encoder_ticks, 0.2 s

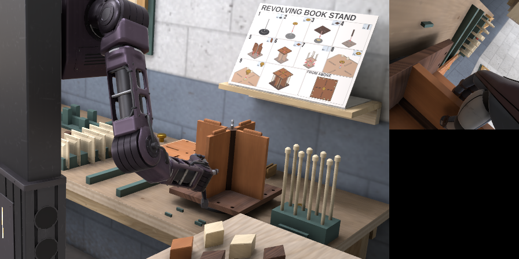R joints -19 32 -14 94 -49 32 -24, 391 -147 129, 98 16 -14, -18 98 -11, 25, tips 13 20 105, 18 58 105, 3 58 105, -10 57 102, -23 59 92. Torso joints 792. Base. Camera -686 -1316 696, 63 73 -27, 77 -64 6
1836,2407,1886,3120,1487,2414,1771,25,13,20,105,18,58,105,3,58,105,-10,57,102,-23,59,92,792,0,0,2048

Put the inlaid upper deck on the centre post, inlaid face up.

1837,2407,1886,3120,1487,2414,1771,24,13,21,105,18,57,105,3,58,106,-10,58,102,-23,59,92,792,0,0,2048
